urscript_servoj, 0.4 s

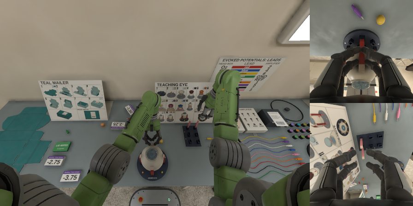R joints 14 -5 87 30 128 148 -65, 526 -280 204, 1 12 -99, -99 11 0, 23, tips 19 -19 147, 18 20 147, -18 20 147, -18 -19 146. L joints -24 -10 87 17 119 162 -135, 385 16 122, -44 0 -90, 2 -100 -1, 0, tips 18 6 146, 18 -7 146, -18 -13 147, -18 16 146. Torso joints 805. Base. Head 0 50. Camera 111 -1 788, 64 0 -77, 0 -100 0
servoj([0.2518, -0.0843, 1.5147, 0.5183, 2.2308, 2.5764, -1.1368]) # right
rq_move(209) # right
set_thumb([0.019, -0.019, 0.147]) # right
set_index([0.018, 0.020, 0.147]) # right
set_middle([-0.018, 0.020, 0.147]) # right
set_ring([-0.018, -0.019, 0.146]) # right
servoj([-0.4118, -0.1682, 1.5170, 0.2922, 2.0783, 2.8276, -2.3499]) # left
rq_move(255) # left
set_thumb([0.018, 0.006, 0.146]) # left
set_index([0.018, -0.007, 0.146]) # left
set_middle([-0.018, -0.013, 0.147]) # left
set_ring([-0.018, 0.016, 0.146]) # left
set_torso([0.805])
set_base([0.000, 0.000, 0.0000])
set_head([0.0009, 0.8728])

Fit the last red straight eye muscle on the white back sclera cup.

set_index([0.018, 0.019, 0.147]) # right
set_middle([-0.018, 0.019, 0.146]) # right
set_ring([-0.018, -0.020, 0.146]) # right
servoj([-0.4116, -0.1743, 1.5172, 0.2991, 2.0805, 2.8256, -2.3481]) # left
rq_move(211) # left
set_thumb([0.018, 0.018, 0.147]) # left
set_index([0.018, -0.019, 0.147]) # left
set_middle([-0.018, -0.020, 0.147]) # left
set_ring([-0.018, 0.020, 0.146]) # left
set_base([0.000, 0.000, -0.0001])
set_head([-0.0015, 0.8731])
